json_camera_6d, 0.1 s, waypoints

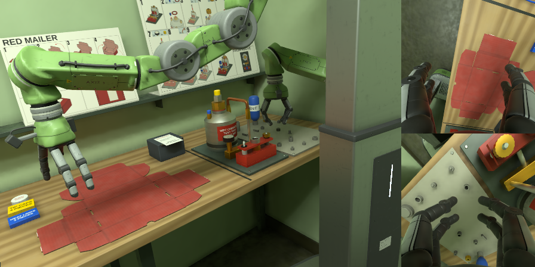R 301 -52 1183, 11 95 30, -99 9 7, 36, tips 19 -26 147, 18 26 146, -18 25 146, -18 -26 147. L -309 106 687, 12 94 31, -73 -13 67, 126, tips 18 74 147, 18 -74 147, -18 -74 147, -18 74 147. Base. Camera 458, -12 -94 -31
{"right": {"position": [0.301, -0.052, 1.183], "rotation": [-0.042, 0.310, -0.950, -0.993, 0.093, 0.074], "gripper": 0.036, "thumb": [0.019, -0.026, 0.147], "index": [0.018, 0.026, 0.146], "middle": [-0.018, 0.025, 0.146], "ring": [-0.018, -0.026, 0.147]}, "left": {"position": [-0.309, 0.106, 0.687], "rotation": [-0.671, 0.310, -0.673, -0.732, -0.130, 0.669], "gripper": 0.126, "thumb": [0.018, 0.074, 0.147], "index": [0.018, -0.074, 0.147], "middle": [-0.018, -0.074, 0.147], "ring": [-0.018, 0.074, 0.147]}, "base": [0.000, 0.000, 0.000]}

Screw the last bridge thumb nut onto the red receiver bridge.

{"right": {"position": [0.320, -0.059, 1.218], "rotation": [-0.091, 0.321, -0.943, -0.989, 0.086, 0.124], "gripper": 0.036, "thumb": [0.019, -0.026, 0.147], "index": [0.018, 0.026, 0.147], "middle": [-0.018, 0.026, 0.146], "ring": [-0.018, -0.025, 0.147]}, "left": {"position": [-0.310, 0.107, 0.688], "rotation": [-0.673, 0.311, -0.671, -0.729, -0.127, 0.673], "gripper": 0.126, "thumb": [0.018, 0.074, 0.147], "index": [0.018, -0.074, 0.147], "middle": [-0.018, -0.074, 0.147], "ring": [-0.018, 0.074, 0.147]}, "base": [0.001, 0.000, 0.000]}
